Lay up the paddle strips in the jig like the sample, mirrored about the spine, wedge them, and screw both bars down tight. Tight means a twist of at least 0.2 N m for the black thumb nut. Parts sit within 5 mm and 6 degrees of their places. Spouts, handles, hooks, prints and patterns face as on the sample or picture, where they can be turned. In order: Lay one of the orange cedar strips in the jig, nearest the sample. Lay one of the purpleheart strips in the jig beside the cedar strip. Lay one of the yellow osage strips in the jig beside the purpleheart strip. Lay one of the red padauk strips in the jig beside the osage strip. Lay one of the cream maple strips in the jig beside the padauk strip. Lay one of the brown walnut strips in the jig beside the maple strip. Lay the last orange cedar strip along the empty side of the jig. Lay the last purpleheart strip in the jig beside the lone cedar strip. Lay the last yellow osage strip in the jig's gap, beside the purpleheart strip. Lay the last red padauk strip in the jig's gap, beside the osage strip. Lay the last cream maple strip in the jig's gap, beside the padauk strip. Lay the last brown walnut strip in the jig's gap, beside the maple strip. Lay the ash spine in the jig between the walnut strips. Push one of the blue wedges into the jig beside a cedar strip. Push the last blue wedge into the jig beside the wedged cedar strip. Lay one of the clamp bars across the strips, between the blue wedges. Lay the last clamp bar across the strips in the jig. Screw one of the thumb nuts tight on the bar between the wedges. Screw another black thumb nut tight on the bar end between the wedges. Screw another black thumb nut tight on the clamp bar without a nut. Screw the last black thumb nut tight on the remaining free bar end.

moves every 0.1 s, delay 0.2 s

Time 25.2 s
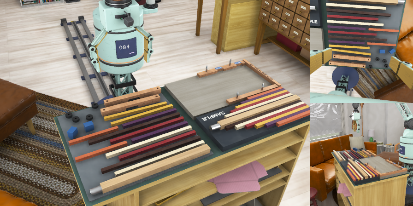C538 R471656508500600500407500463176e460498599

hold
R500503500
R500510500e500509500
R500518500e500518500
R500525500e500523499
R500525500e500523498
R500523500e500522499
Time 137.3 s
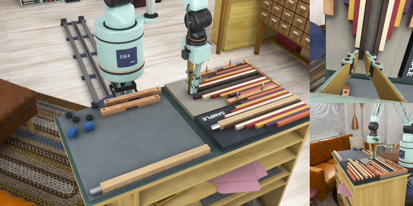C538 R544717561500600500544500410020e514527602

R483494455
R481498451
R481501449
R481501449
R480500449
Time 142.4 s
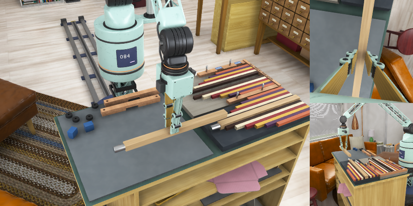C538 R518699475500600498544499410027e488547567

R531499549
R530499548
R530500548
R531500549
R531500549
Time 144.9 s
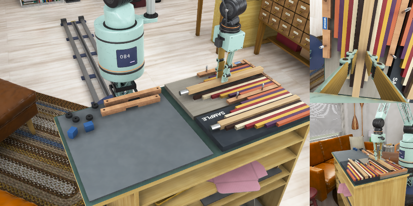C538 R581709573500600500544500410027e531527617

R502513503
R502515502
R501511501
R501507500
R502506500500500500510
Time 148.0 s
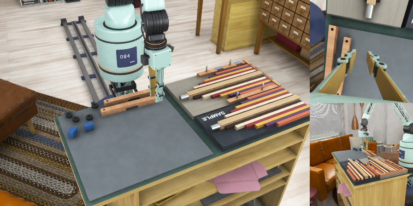C538 R499709534502600501547500412036e480523590

R450501474499499502500
R450500474
R449500475
R450500475
R450500475499499502500
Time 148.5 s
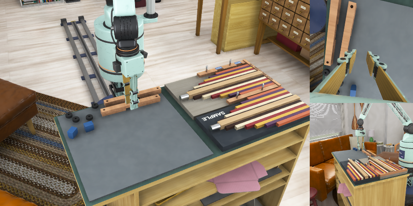C538 R473709521502600501549500413036e463525584

R450501474
R450500474
R452500475
R455501477499499502500
R468506484
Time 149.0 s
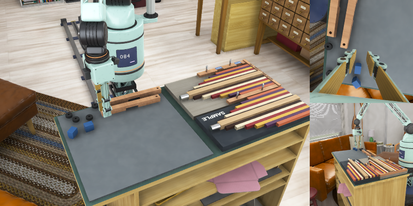C538 R446709508501600501549500413036e447530578

R482509490
R494507496
hold
hold
hold
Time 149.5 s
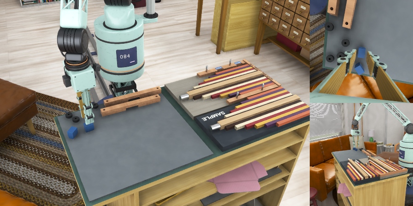C538 R431712501501600501550500413036e438534573

R500507499
R500513499
R500516499
R501513501
R501511500
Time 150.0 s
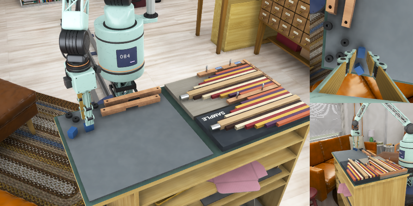C538 R431714500500600500550500413036e438536572

R500509500500501501478
R500505500
R500502500500500500500
hold
hold
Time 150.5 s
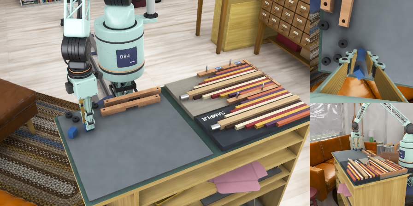C538 R431720500499600500549501413025e439539569

hold
hold
hold
R500488501
R503475502
R512462509
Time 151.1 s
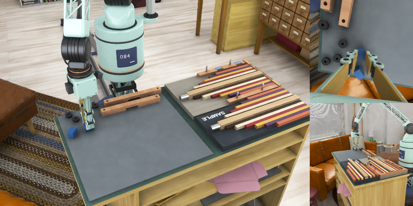C538 R431719501499600500550500413024e438539569

R522460516
R533466524
R541477528501501500500
R545490531
R546495533
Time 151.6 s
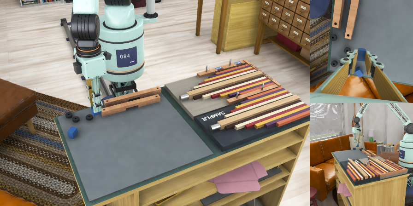C538 R442701508499600498549499413024e445526582

R546499533
R546500533
R547501533502501498500
R547501533
R547501534
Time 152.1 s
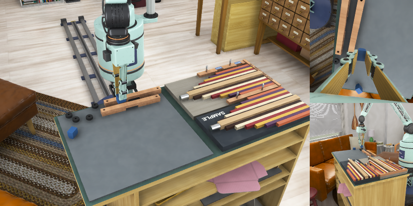C538 R467699525498600499549500413024e460518592

R547501533
R547500533501501499500
R547500533
R547501533
R546502533
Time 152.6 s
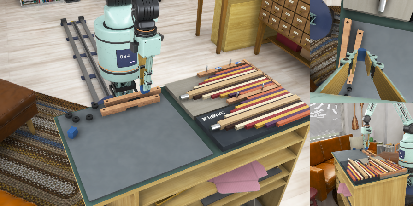C538 R492699543497600499547500412024e475514601

R547501534
R547500533
R548500533502501497500
R547501533
R547501533
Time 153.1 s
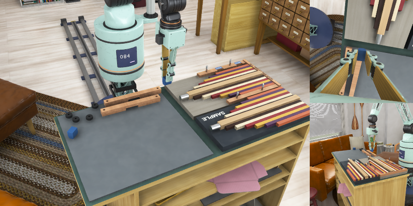C538 R517699560497600498547500412024e490512611

R547501534
R547501534501501499500
R547501534
R548501534
R547501533
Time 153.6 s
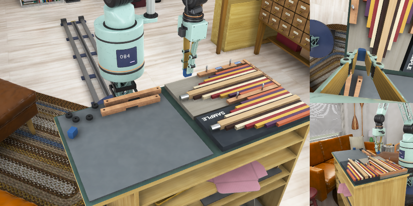C538 R542699578497600498545500411024e505512621

R548501533
R548501533502501498500
R547501533
R547502533
R546507533
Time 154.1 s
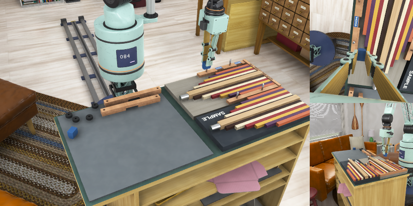C538 R567700595497600498544500410024e520513632

R542514529
R528521519
R514523509502501497500
R504515502
hold
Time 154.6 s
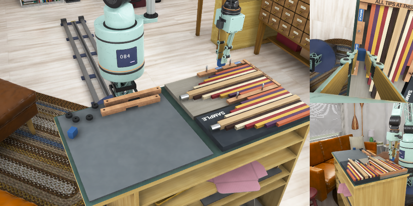C538 R587706609497600499545500410024e535519640

hold
hold
R501501500
hold
hold
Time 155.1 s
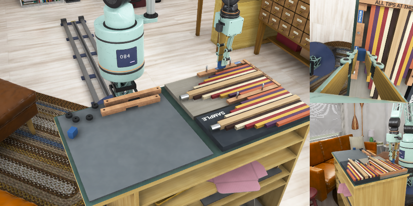C538 R587708609499600500544500410024e537521638

hold
R501501500
hold
R500500500
hold
R499504500
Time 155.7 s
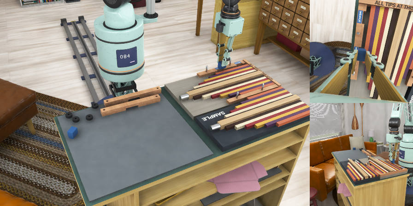C538 R588709609499600500544501410024e538522638

R499511500499499500500
R499514500
R500511500
R500508499
R500511499
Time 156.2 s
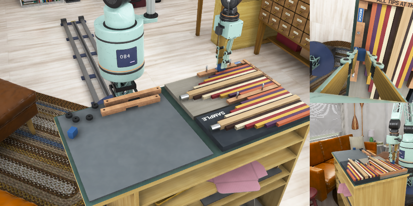C538 R587713609499600499544500410024e540524637

R500514498
R500516499
R500516499
R500514499
hold
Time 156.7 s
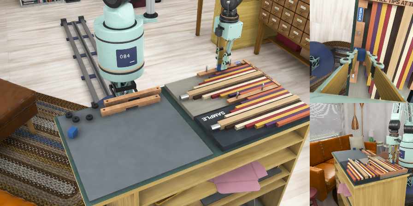C538 R587714609500600500544500410025e541525636

hold
R500508499
R500504499500500500510
R500503499500500500508
hold
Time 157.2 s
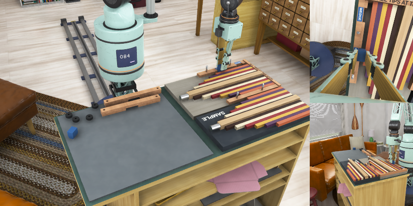C538 R587715609499600500544500410024e541525636

R500502499
hold
hold
hold
hold
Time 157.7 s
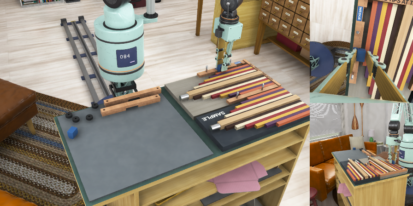C538 R587715608499600500544500410033e542526635

hold
hold
R499499500
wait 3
R501495500
R501489501
